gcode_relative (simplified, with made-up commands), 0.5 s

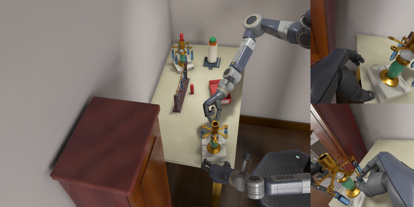R 526 -32 134, 2 84 -55, 100 -2 0, 0, tips 16 35 124, 16 57 126, 6 44 68, -10 41 60, -22 40 55. L 548 155 73, -4 -77 -64, -99 12 -9, 76, tips 15 -1 125, 24 -92 126, 6 -92 125, -10 -40 66, -21 -39 60. Base. Camera 724 829 1215, 5 -68 -73, -99 5 -11

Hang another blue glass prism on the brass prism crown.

T1 G91 G1 X1.5 Y15.8 Z-2.4 A0.0 B0.1 C-1.0 S0.5
T2 G91 G1 X0.0 Y0.0 Z0.0 A0.0 B0.0 C0.0 S76.0
